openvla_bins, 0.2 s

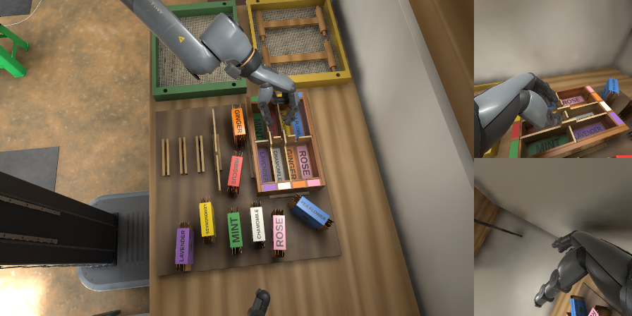R 70 208 336, 68 -70 24, 71 70 2, 96, tips 17 -13 122, 29 106 124, 6 107 125, -18 107 121. L 98 -92 683, 10 81 57, -99 15 -3, 24, tips 17 -27 124, 25 -68 125, 6 -67 125, -13 -40 66. Camera 722, 0 -34 -94

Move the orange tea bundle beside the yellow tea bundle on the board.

128 128 128 128 128 128 255 128 128 128 128 128 128 128 128 128 128 128 128 101 122 128 141 120 132 112 128 130 128 128 126 128 128 126 128 128 128 128
